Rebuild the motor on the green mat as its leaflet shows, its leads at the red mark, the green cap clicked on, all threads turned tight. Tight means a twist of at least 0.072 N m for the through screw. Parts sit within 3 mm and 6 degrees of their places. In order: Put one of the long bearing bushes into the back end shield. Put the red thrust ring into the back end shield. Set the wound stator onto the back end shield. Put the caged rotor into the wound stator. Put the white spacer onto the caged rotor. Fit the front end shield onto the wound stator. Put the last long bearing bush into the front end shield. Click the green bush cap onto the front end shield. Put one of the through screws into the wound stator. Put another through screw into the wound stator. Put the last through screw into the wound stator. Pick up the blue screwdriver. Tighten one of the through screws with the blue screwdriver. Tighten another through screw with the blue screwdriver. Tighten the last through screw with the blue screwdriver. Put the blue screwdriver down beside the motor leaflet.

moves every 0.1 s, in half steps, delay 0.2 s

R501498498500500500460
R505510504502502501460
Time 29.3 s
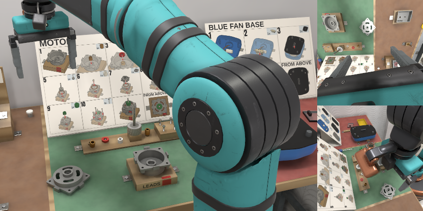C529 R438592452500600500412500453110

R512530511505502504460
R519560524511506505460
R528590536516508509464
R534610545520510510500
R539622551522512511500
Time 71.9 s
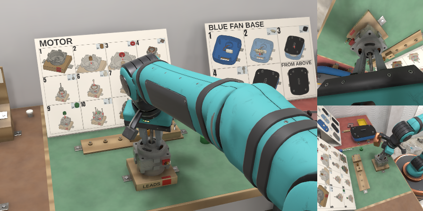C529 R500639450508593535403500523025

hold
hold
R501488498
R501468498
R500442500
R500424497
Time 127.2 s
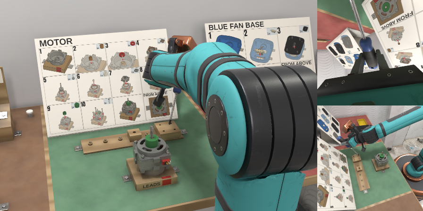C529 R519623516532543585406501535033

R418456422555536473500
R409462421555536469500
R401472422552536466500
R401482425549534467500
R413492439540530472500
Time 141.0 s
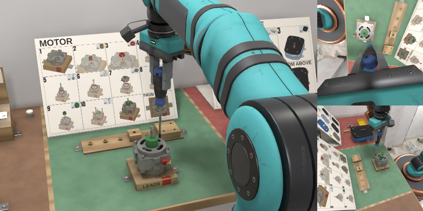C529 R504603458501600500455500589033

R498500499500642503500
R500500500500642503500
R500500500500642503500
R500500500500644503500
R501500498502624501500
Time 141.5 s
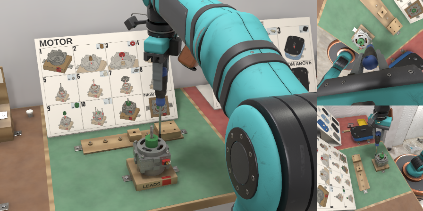C529 R504603458501600500551500586033

R501500498502582501500
hold
hold
hold
hold
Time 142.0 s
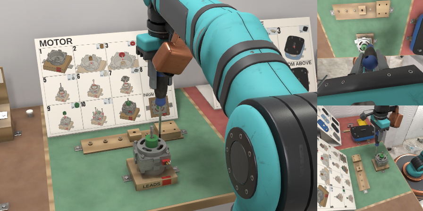C529 R504603458500600500589500546033

R498496499
R500494497500492500500
R500494497500456500500
R500494497502412501500
R500494497502376501500
R498496496500362500500
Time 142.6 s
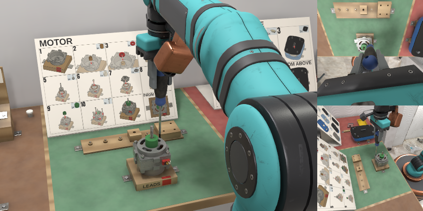C529 R504603458500600500579500562033

R498496496500358500500
R498498496500358500500
R500498497500356500500
R501498496500356500500
R501498496500356500500
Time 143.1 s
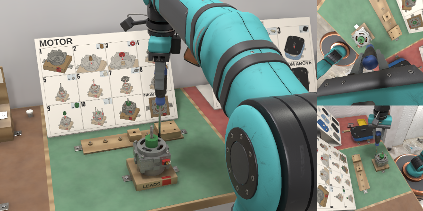C529 R504603458500600500491500600033

R501498496499358502500
R501498496499358502500
R501498496499358502500
R501498496500356500500
R501498496500356500500
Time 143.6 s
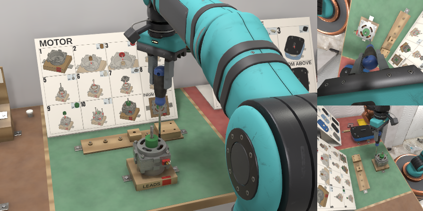C529 R504603458500600500410500545033

R502498497500356500500
R502498497499356502500
R504498498497358500500
R502498497498358499500
R501498498498358499500
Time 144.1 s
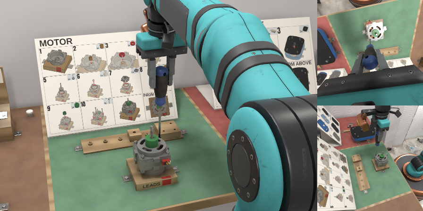C529 R504603458500600501415500447033

R501498498498356499500
R501498498498356499500
R503498500498356499500
R501498498500358500500
R501498498498360499500
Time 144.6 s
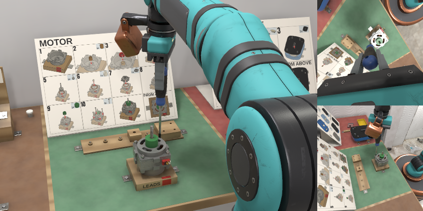C529 R504603458500600501501501400033

R500500500498394499500
R500504500498442499500
R501506498498514499500
R502504497498576499500
R501502496500618500500
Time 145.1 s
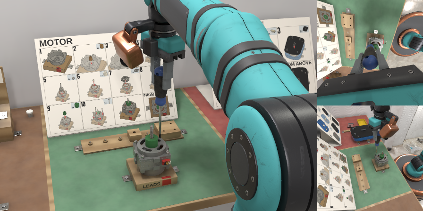C529 R504603458500600500560500420033

R501502496498638499500
R501502496498644499500
R501502496498646499500
R499502494498646499500
R499502494498644499500
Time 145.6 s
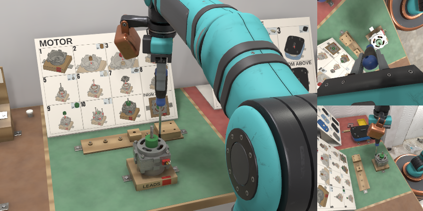C529 R504603458500600500474500403033

R499502494498644499500
R499502494499644502500
R499502494499646502500
R498502496497646500500
R498502496497646500500
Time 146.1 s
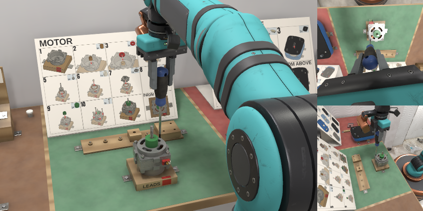C529 R504603458500600501404500471033

R497502498497646500500
R498502496499644502500
R497502498499644502500
R498502499499644502500
R498502499499646502500
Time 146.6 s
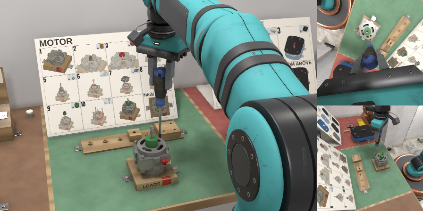C529 R504603458501600501425500566033

R498502499499646502500
R498502499499646502500
R498502499499644502500
R500502500499644502500
R501502498499646502500
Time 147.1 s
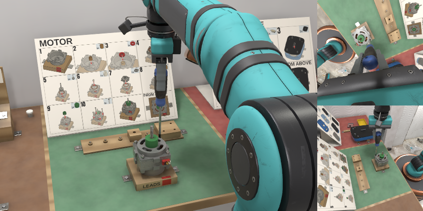C529 R504603458501600500517500599033

R501502498499646502500
R501502498500618500500
R501502498500572500500
R500502497500532500500
hold
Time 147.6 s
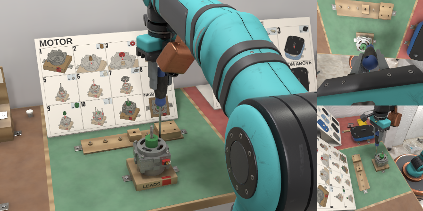C529 R504603459501600500587499549033

hold
hold
R501498498
R501494498499494502500
R500494497499456502500
R500494497499412502500
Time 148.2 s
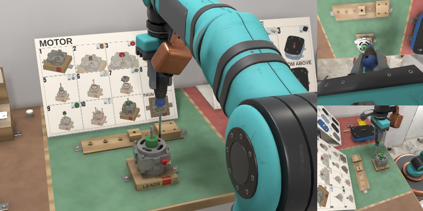C529 R504603459501600500589499545033

R498494496500376500500
R498494496500362500500
R498496496500358500500
R500498497500356500500
R501498496500356500500
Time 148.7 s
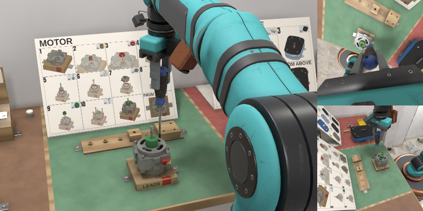C529 R504603458500600500541500591033

R501498496499356502500
R501498496499358502500
R501498496499358502500
R501498496499358502500
R501498496499356502500
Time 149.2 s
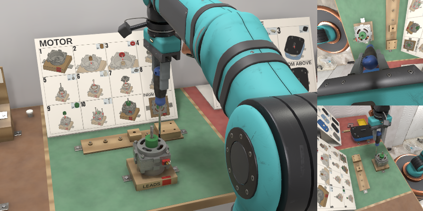C529 R504603458500600500444500583033

R501498496499356502500
R501498496499356502500
R502498497499356502500
R502498497499358502500
R502498497500358500500
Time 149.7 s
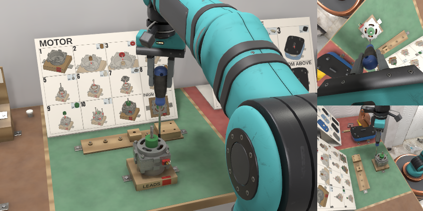C529 R504603458500600500400500495033

R502498497500358500500
R502498497498356499500
R503498500498356499500
R503498500498356499500
R501498498498358499500
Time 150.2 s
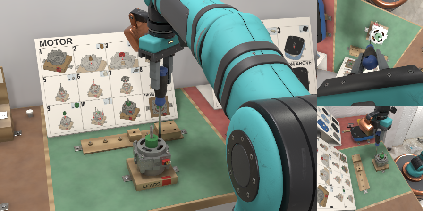C529 R504603458500600501451501413033

R501498498497358500500
R501498498497360500500
R501500498497394500500
R501506498
R500506497498512499500
